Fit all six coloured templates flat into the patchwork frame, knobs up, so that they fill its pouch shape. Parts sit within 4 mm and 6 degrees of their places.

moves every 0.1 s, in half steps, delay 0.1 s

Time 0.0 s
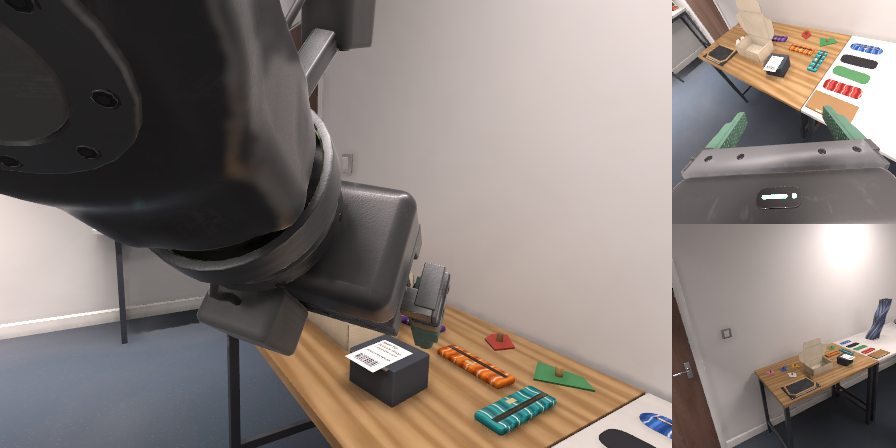C509 R503525309523558578592511464110e399463263

hold
B501502501
B504508502
B508517504
B512526507
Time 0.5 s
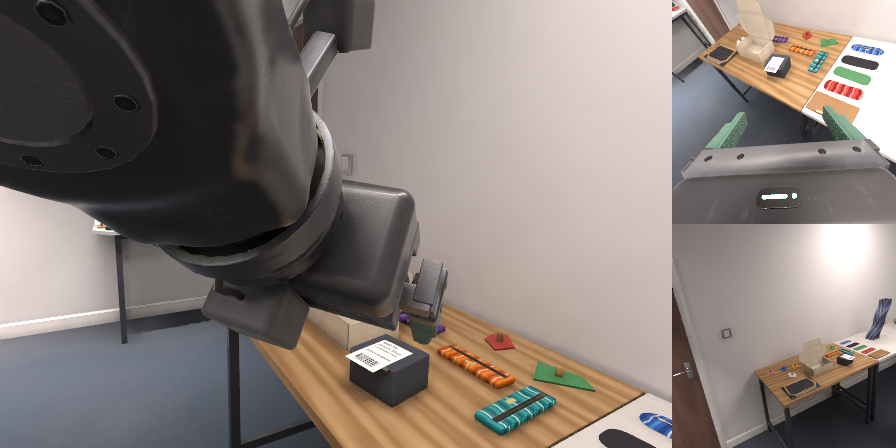C509 R503525311523558578593511464110e400463265

B515533510
B518539511
B521545512
B524551514
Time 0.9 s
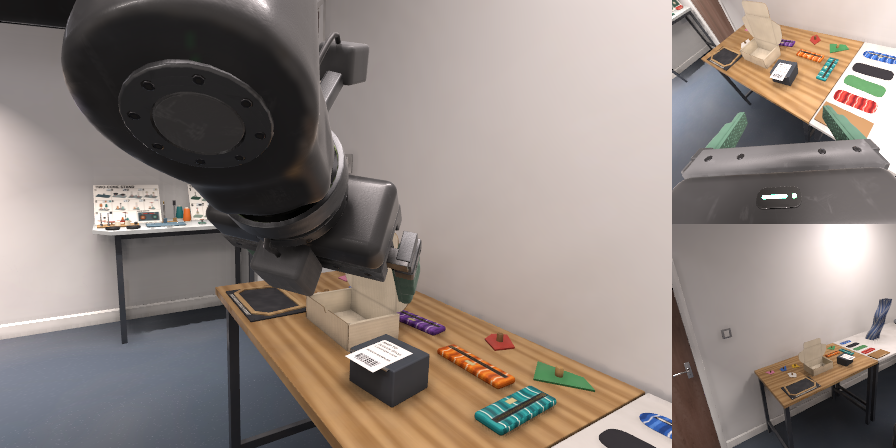C509 R503525331521558579594511467110e401463279

B526556516
B527559517
B527560517
B527561517
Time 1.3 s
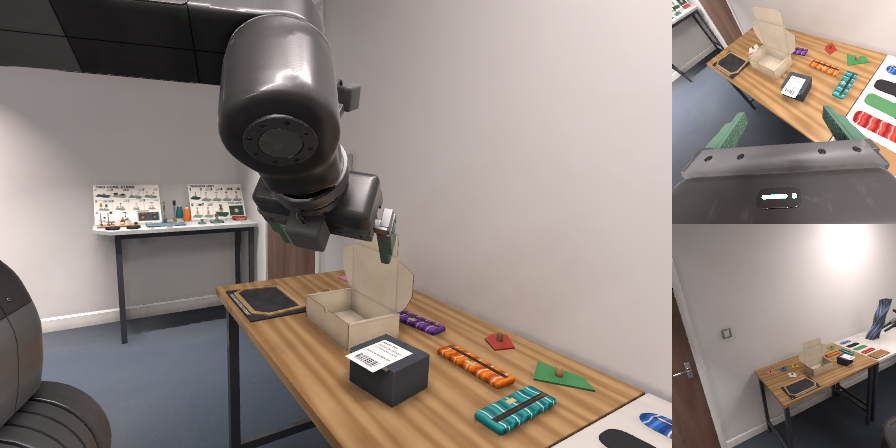C509 R502525363517558580595511472110e403463305

R500500500 B528561517
B528560516
B526557516
B524553515
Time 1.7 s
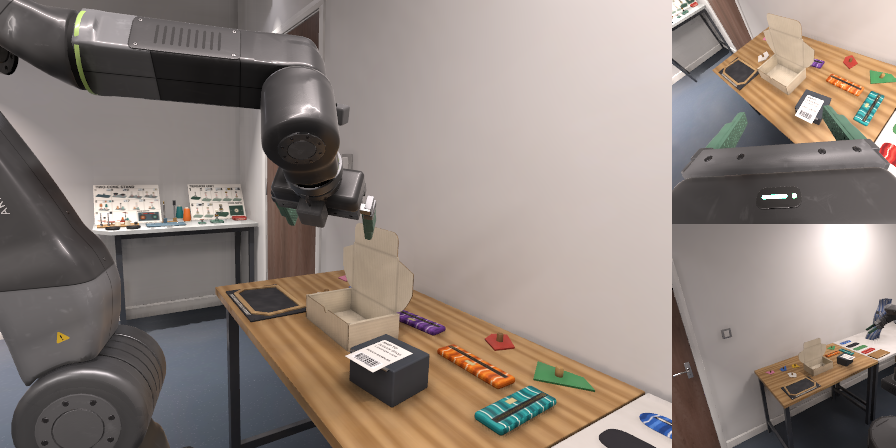C509 R499525401512558580597511477110e403463340

B522549514
B520543512
B517536510
B514529508
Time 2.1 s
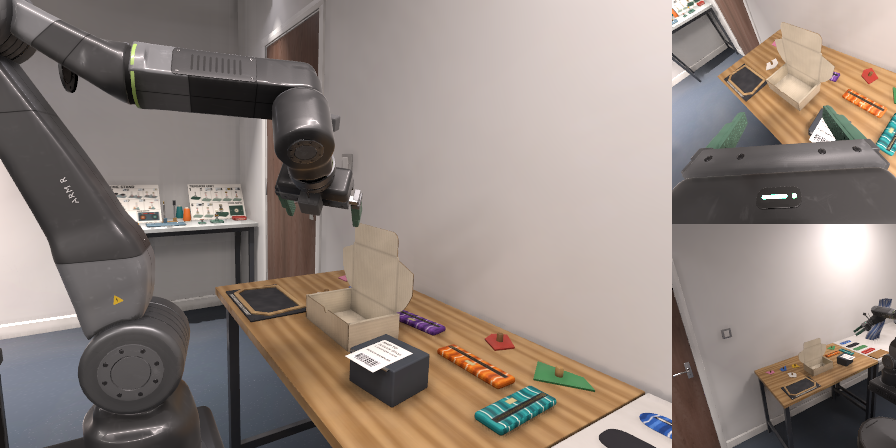C509 R496525423509558581597511481110e403463357

B510522506
B506513504
B502505501
hold
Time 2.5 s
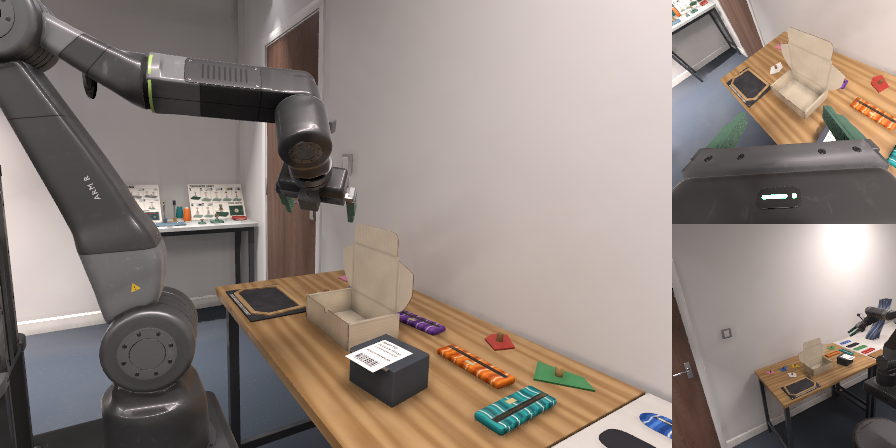C509 R495525433508558581598511482110e402463368

hold
hold
hold
R510504496501506499480
R520508488504514499460
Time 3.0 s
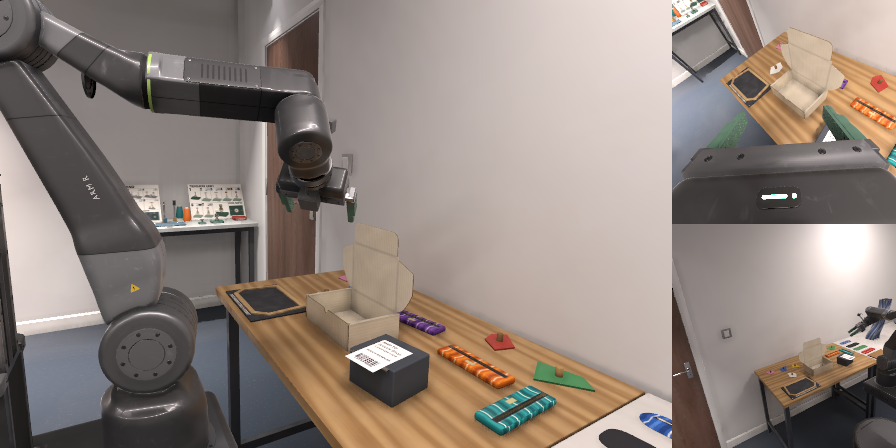C509 R495525432509558581598511481110e402463368

R537514480507524499500
R555520470510534498500
R573530460511544500500
R587536454513550498500
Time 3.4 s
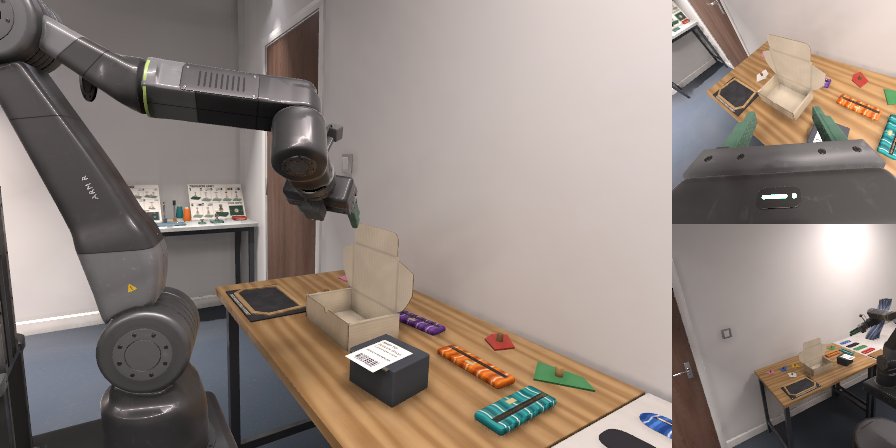C509 R504529427527553581592512462070e403462373

R598542451513554498500
R604546451511554500500
R604548454507552501500
R601550459503548503500
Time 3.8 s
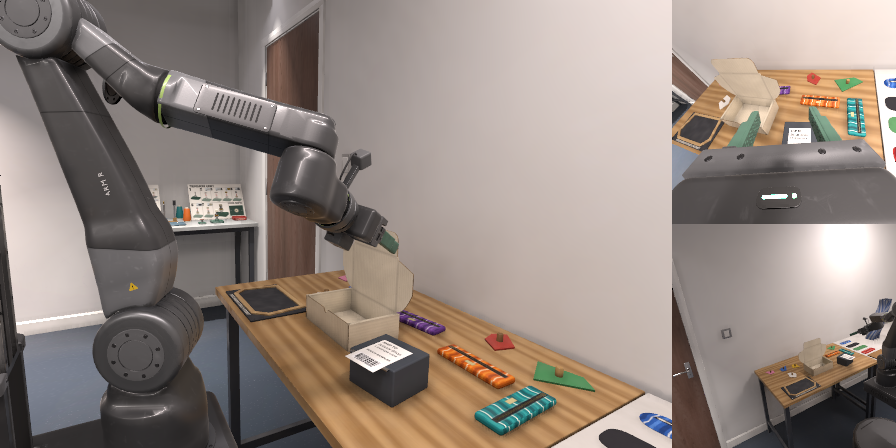C509 R523537417554546571573516434070e413459377

R599552468500546503500
R596552473499542501500
R592552481494540503500
R590550488493538504500
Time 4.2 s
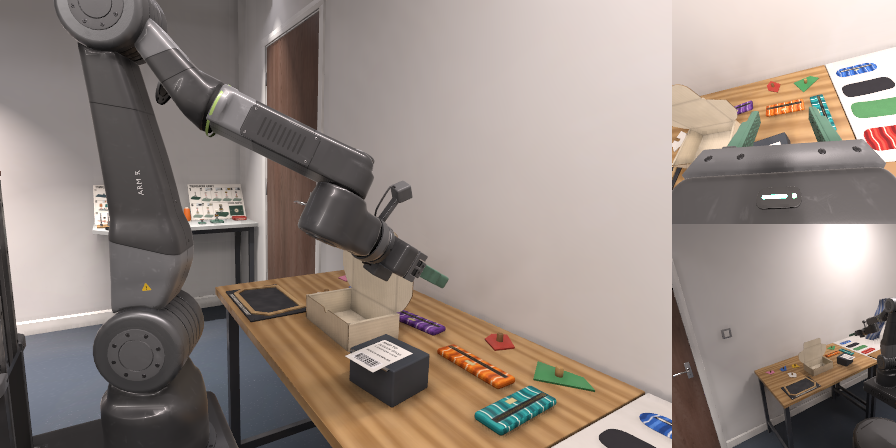C509 R545549409574547549546519413070e433456378

R588550496490536504500
R588550502489534506500
R585548510487534504500
R582548516487534504500
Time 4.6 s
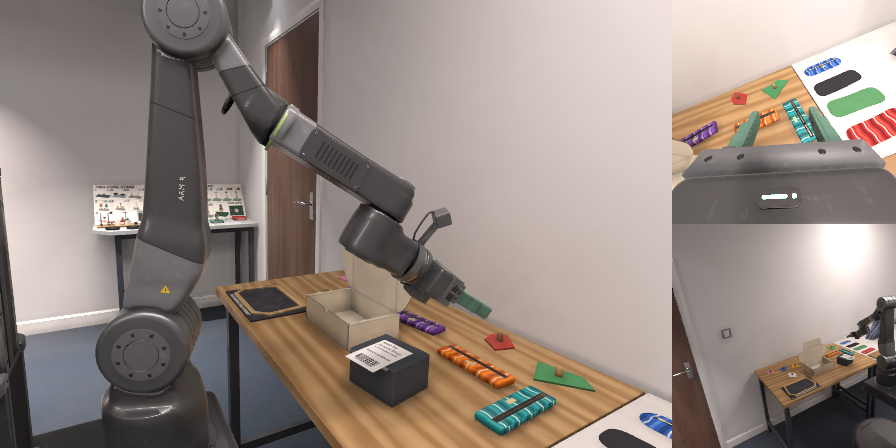C509 R567562407582553521517513402070e461459384

R578550523487532507500
R577550530487530507500
R575548537489530506500
R574548542490530507500
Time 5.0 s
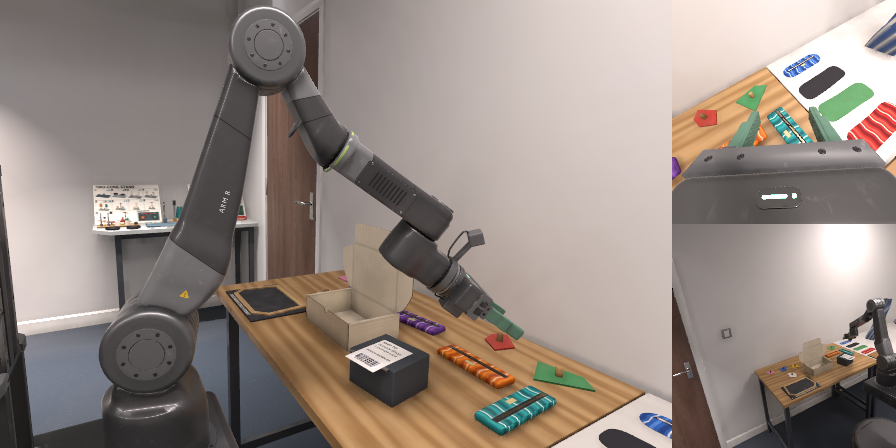C509 R585573412581558495492503400070e483468394

R570548549492530506500
R568548556496530504500
R566548564499530504500
R564548569500530503500
